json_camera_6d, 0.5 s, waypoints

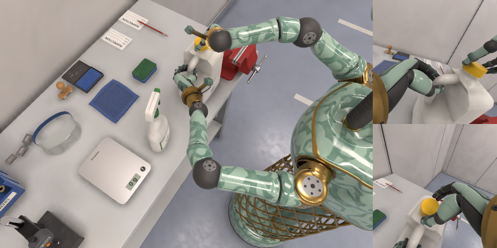R 53 -269 903, -41 15 90, 51 -78 37, 55, tips 13 5 105, 18 72 105, 4 73 106. L 13 -185 942, 37 -61 70, 92 34 -19, 18, tips 13 -24 104, 18 -54 105, 4 -56 105. Camera 969, -2 -44 -90
{"right": {"position": [0.053, -0.269, 0.903], "rotation": [-0.757, -0.605, -0.246, 0.506, -0.781, 0.365], "gripper": 0.055, "thumb": [0.013, 0.005, 0.105], "index": [0.018, 0.072, 0.105], "middle": [0.004, 0.073, 0.106]}, "left": {"position": [0.013, -0.185, 0.942], "rotation": [0.127, -0.717, -0.685, 0.920, 0.344, -0.189], "gripper": 0.018, "thumb": [0.013, -0.024, 0.104], "index": [0.018, -0.054, 0.105], "middle": [0.004, -0.056, 0.105]}}

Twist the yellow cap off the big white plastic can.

{"right": {"position": [0.050, -0.269, 0.910], "rotation": [-0.757, -0.605, -0.248, 0.505, -0.782, 0.366], "gripper": 0.040, "thumb": [0.013, 0.010, 0.105], "index": [0.018, 0.062, 0.105], "middle": [0.004, 0.063, 0.106]}, "left": {"position": [0.014, -0.186, 0.942], "rotation": [0.128, -0.717, -0.685, 0.919, 0.346, -0.190], "gripper": 0.004, "thumb": [0.014, -0.040, 0.099], "index": [0.017, -0.043, 0.101], "middle": [0.004, -0.051, 0.104]}}
